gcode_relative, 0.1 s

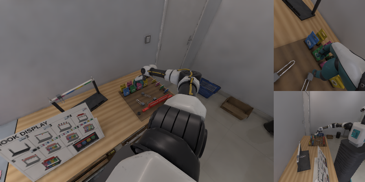R 375 -603 133, -8 5 -100, 99 15 -7, 41, tips 15 19 124, 23 75 125, 6 75 126, -10 40 66, -21 39 60. Base. Head -56 46. Camera 35 -74 732, 39 -57 -72, -82 -57 0

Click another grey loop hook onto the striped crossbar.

G91 G1 X-6.5 Y-9.6 Z-13.9 A-0.9 B-1.1 C0.2 S41.4
